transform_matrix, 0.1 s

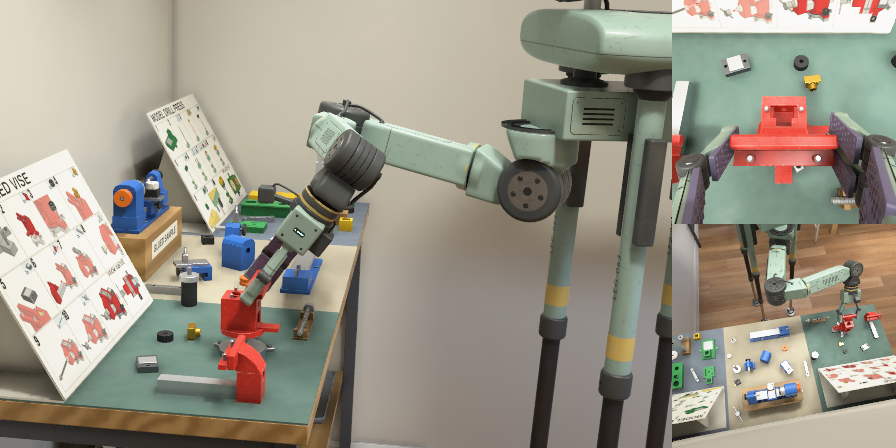R 716 159 910, 55 -15 -82, -26 -97 0, 79. Base. Camera 836 1540 1355, -17 -96 -24, -99 16 4
matrix: 0.793 -0.256 0.554 0.716 -0.208 -0.967 -0.148 0.159 0.573 0.002 -0.820 0.910; gripper: 0.079
base: 0.000 0.000 0.000

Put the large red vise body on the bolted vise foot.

matrix: 0.792 -0.256 0.554 0.716 -0.208 -0.967 -0.149 0.159 0.574 0.002 -0.819 0.908; gripper: 0.069
